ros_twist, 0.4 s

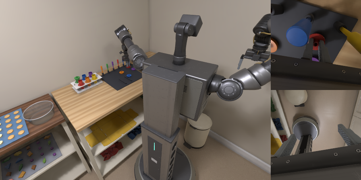R 427 -310 271, 0 0 -100, 0 -100 0, 110. L 411 724 34, 0 0 -100, 99 -16 0, 15. Base. Camera -635 -289 754, 60 54 -59, 63 -77 -7

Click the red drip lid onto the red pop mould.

right_twist: {linear: {x: 0.000, y: 0.000, z: 0.000}, angular: {x: 0.00, y: 0.00, z: 0.00}}
right_gripper: {position: 0.110}
left_twist: {linear: {x: -0.100, y: 0.012, z: 0.079}, angular: {x: 0.02, y: 0.01, z: 0.11}}
left_gripper: {position: 0.009}
cmd_vel: {linear: {x: 0.000, y: 0.000}, angular: {z: 0.000}}
